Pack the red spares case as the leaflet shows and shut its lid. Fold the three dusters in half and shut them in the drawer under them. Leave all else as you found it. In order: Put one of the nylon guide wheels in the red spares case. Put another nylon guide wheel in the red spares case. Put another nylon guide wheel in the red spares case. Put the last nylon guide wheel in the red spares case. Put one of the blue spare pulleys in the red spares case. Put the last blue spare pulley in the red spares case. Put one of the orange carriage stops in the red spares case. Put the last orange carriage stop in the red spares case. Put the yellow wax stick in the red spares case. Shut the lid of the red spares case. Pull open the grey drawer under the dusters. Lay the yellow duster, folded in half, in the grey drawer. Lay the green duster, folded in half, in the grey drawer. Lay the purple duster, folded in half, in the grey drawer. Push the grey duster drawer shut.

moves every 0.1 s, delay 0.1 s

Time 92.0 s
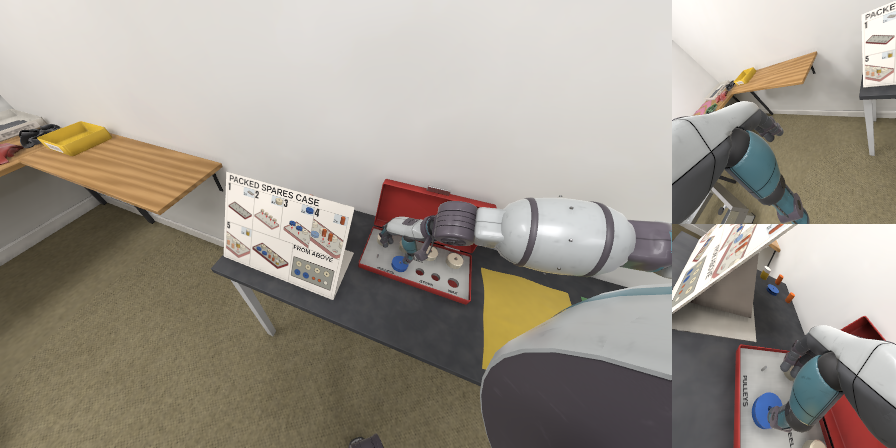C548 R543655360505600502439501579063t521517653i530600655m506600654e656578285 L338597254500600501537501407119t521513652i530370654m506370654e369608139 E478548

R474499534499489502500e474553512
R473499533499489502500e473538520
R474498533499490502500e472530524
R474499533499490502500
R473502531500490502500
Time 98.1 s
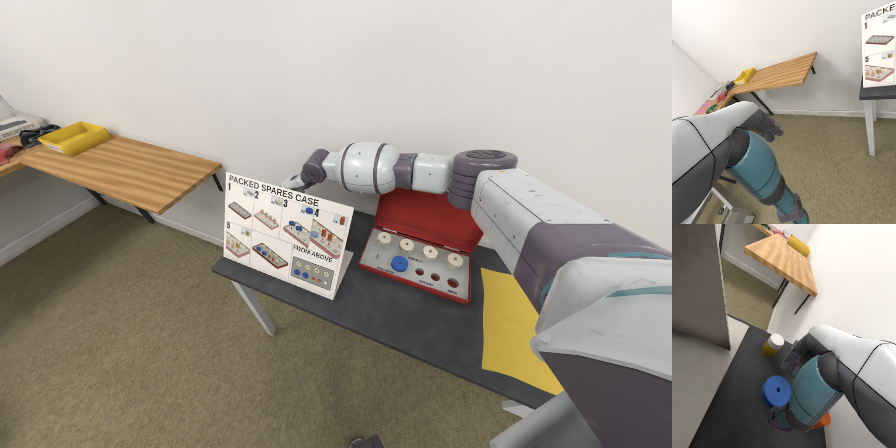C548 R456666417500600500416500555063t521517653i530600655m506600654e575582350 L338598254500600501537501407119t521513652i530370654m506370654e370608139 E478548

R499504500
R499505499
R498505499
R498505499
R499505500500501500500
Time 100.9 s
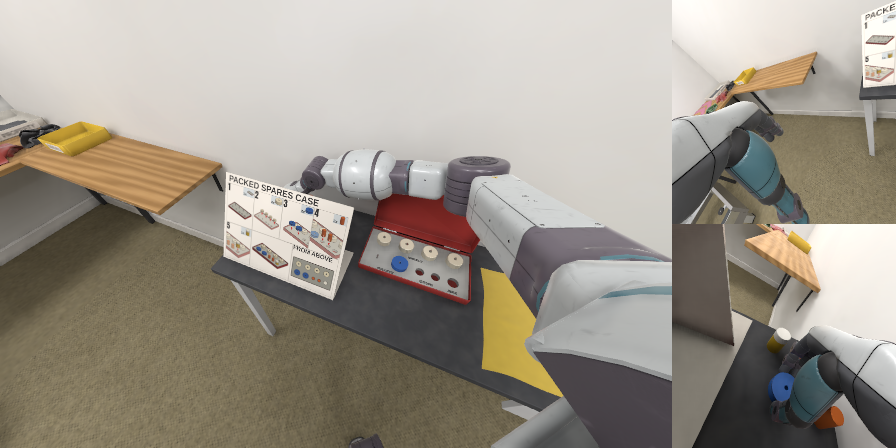C548 R455671416500600500417500556046t522525653i530591655m505591655e573585349 L338598254500600501537501407119t521513652i530370654m506370654e370608139 E478548

Rt501518496
hold
R501498500
R502493500500499500500
R504487500500498500500
R509484499500498500500
R516486496500498500500
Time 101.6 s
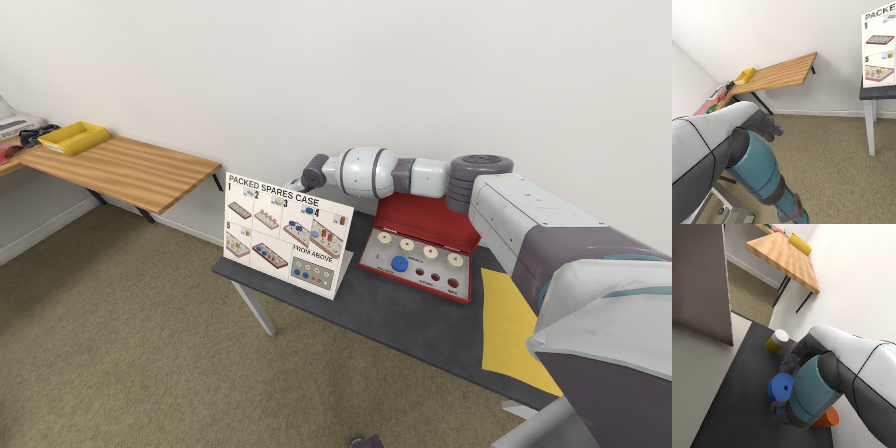C548 R457667416500600500416500554045t522525653i531591655m506591654e576583349 L338598254500600501537501407119t521513652i530370654m506370654e370608139 E478548

R526490492500497500500
R533494488
R537497487499497500500
R536497487499497500500e535491490
R535497487499497500500e534490489
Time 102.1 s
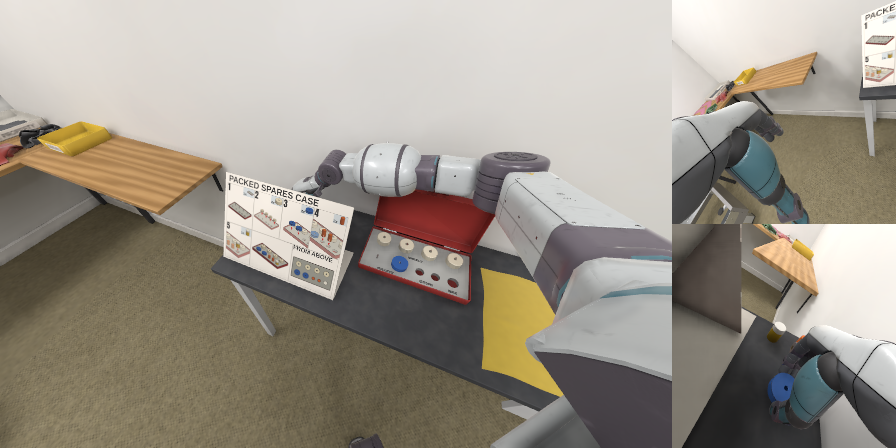C548 R472663411500600500413500550045t522525653i531591655m506591654e593579345 L338598254500600501537501407119t521513652i530370654m506370654e369609139 E478548

R535497487499497500500e533491488
R536498486499497500500
R536497486
R535496485499499500500
R535496484
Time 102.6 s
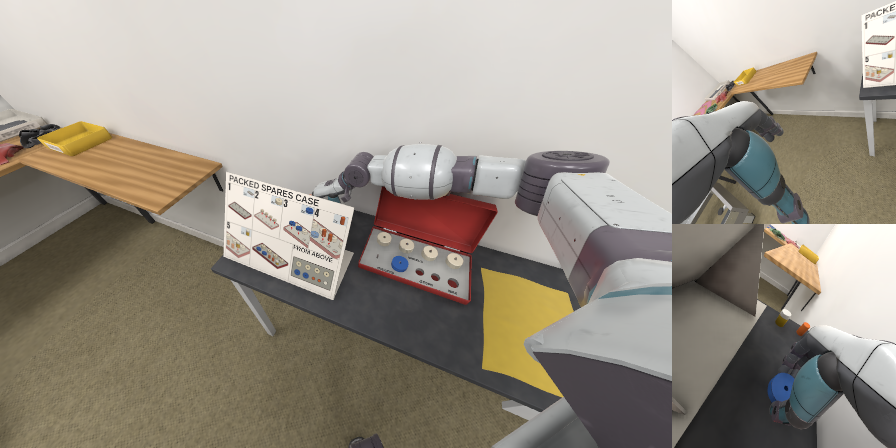C548 R492661404500600501411500546045t522525653i531591655m506591654e612575337 L338598254500600501537501407119t521513652i530370654m506370654e370608139 E478548

R534496483
R533495482499501500500
R532494480499503500500e530487480
R531494478500506500500e530486479
R528493476500508500500
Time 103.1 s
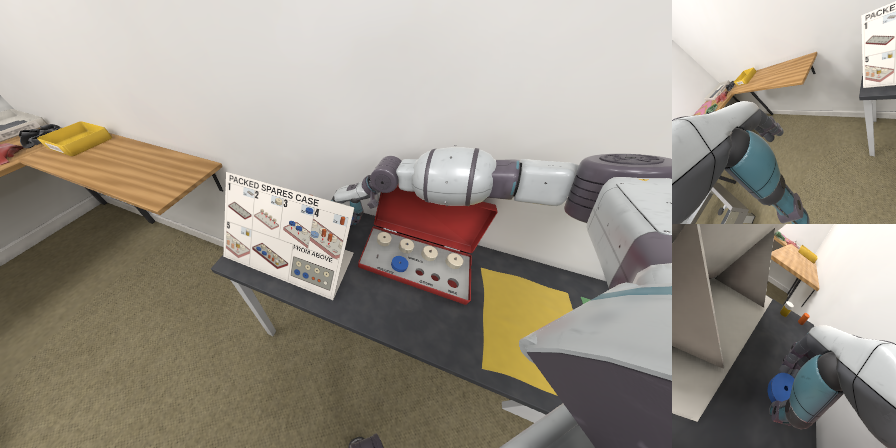C548 R510659394500600500413500549045t522525653i531591655m506591654e628569326 L338598254500600501537501407119t521513652i530370654m506370654e370609139 E478548

R527494473499510500500
R527492474499510500500
R526494473499510499500
R521496471500512499500
R516499468500514500500
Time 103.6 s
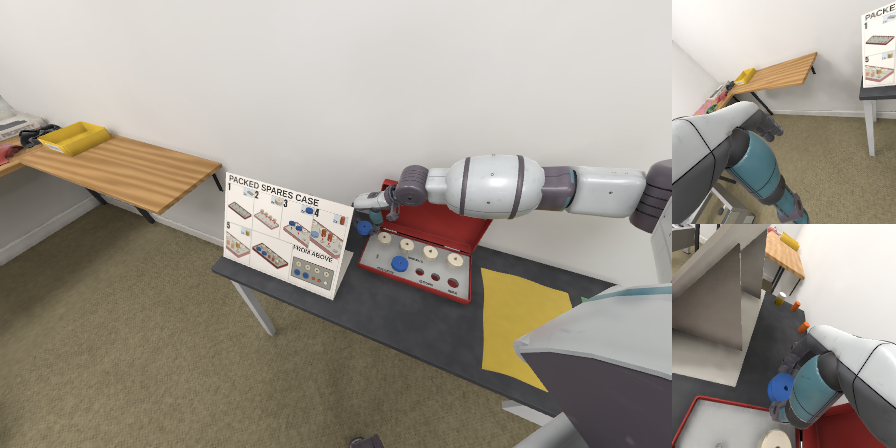C548 R524655380500600500424500564045t522525653i531590655m506591654e643564313 L338598254500600501537501407119t521513652i530370654m506370654e370608139 E478548

R513502466499514500500
R511503468499514500500
R509505472500512500500
R507506477500510499500
R505507483500507499500
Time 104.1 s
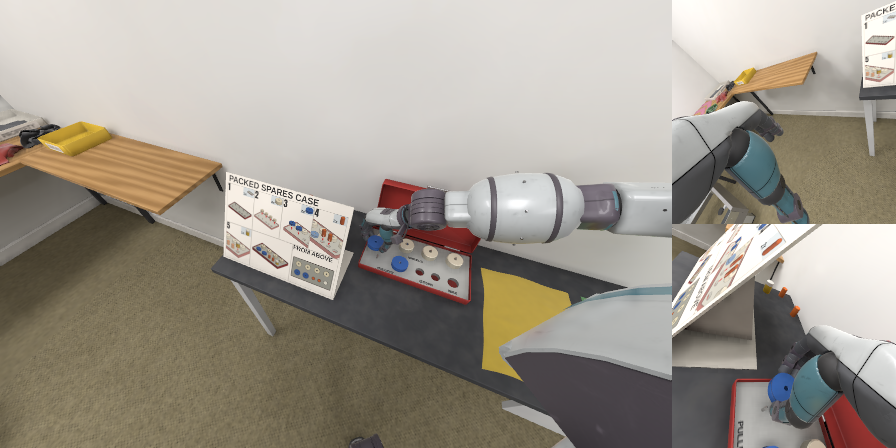C548 R531657363500600500442500581045t522525653i531590655m506591654e649563305 L338598254500600501537501407119t521513652i530370654m506370654e370608139 E478548

R504506490500504500500
R502503496
hold
hold
R500501500
R500503499
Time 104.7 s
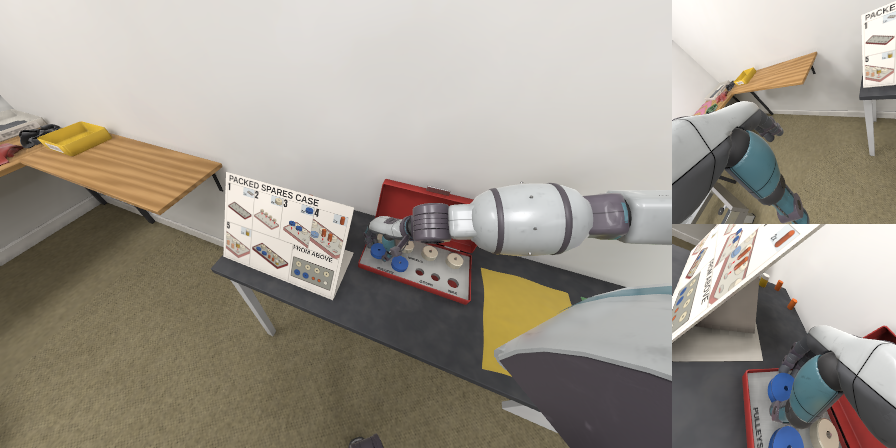C548 R532658359500600500446500584045t522525653i531590655m506591654e649563304 L338598254500600501537501407119t521513652i530370654m506370654e370608139 E478548

R500506499
R500506500
R500506500
R500505500
R500506500
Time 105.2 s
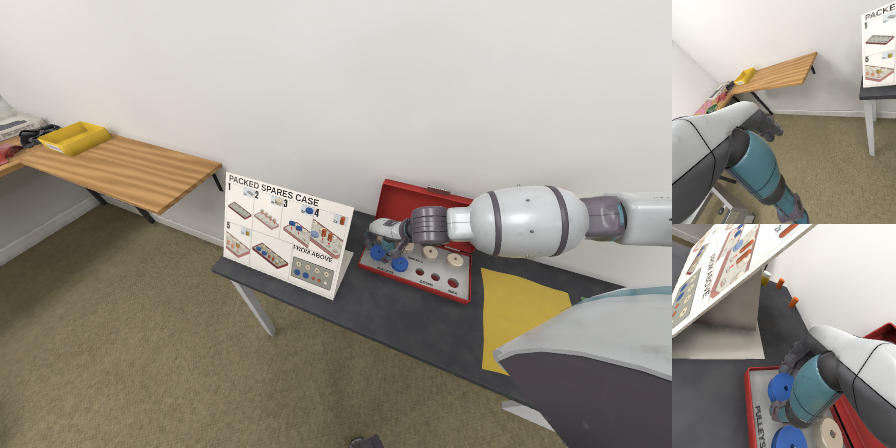C548 R532661359500600500446500584045t522525653i531590655m506591654e649564304 L338598254500600501537501407119t521513652i530370654m506370654e370608139 E478548

R499506500
R499506499
R500505499e498499503
R500505500
R500505500
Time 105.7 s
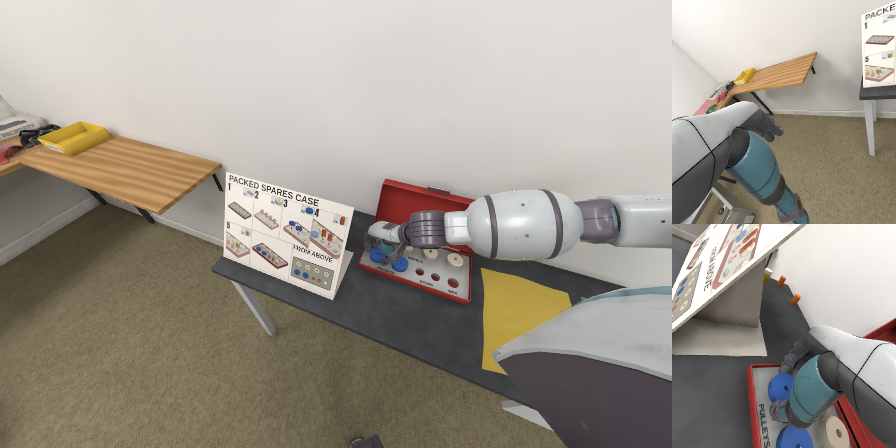C548 R532664359500600500446500584045t522525653i531591655m506591654e648565305 L338598254500600501537501407119t521513652i530370654m506370654e369608139 E478548

R500506500
R500506500
R500505500
R500500500
hold
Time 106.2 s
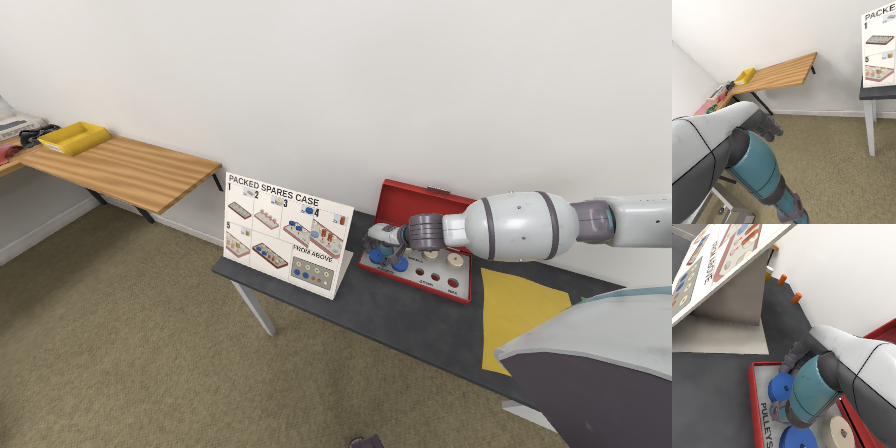C548 R532666359500600500446499584045t522525653i530590655m506591654e648566306 L338598254500600501537501407119t521513652i530370654m506370654e369608139 E478548

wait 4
Rt501513498i499492499m500495499
Rt500504500i500498500m500499500
Rt500499500i500501500m500501500
hold
Ri500501500m500501500
Rt500499500i500501500m500501500
